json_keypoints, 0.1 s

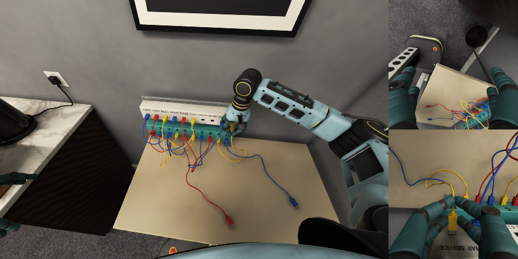R 477 -232 979, 1 0 -100, 25 97 0, 0, tips 19 -4 130, 19 9 131, -19 12 131, -19 -15 131. L 303 439 1021, 5 -26 -96, 99 16 1, 112, tips 19 66 131, 19 -66 131, -19 -66 131, -19 66 131. Base. Camera 127 -12 1446, 63 -11 -77, -17 -99 0
{"right": {"points": [475.5, -231.3, 1098.7, 474.6, -241.2, 978.7, 479.5, -221.8, 978.7], "thumb": [19.1, -3.7, 130.5], "index": [18.6, 8.7, 130.8], "middle": [-18.6, 12.4, 130.8], "ring": [-18.6, -14.7, 131.1]}, "left": {"points": [297.1, 470.7, 1136.6, 367.9, 450.1, 1021.2, 238.0, 428.4, 1020.5], "thumb": [18.5, 66.2, 130.8], "index": [18.6, -66.0, 130.8], "middle": [-18.6, -66.0, 130.8], "ring": [-18.6, 66.0, 130.9]}, "base": [0.0, 0.0, 0.000]}

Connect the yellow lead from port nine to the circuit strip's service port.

{"right": {"points": [481.1, -232.9, 1099.3, 480.2, -242.8, 979.3, 485.1, -223.4, 979.3], "thumb": [19.1, -0.8, 129.1], "index": [18.6, 3.4, 128.4], "middle": [-18.6, -1.8, 124.2], "ring": [-18.6, -0.2, 125.2]}, "left": {"index": [18.6, -65.9, 130.9], "middle": [-18.6, -65.9, 130.8], "ring": [-18.6, 65.9, 131.0]}, "base": [0.1, 0.0, 0.000]}
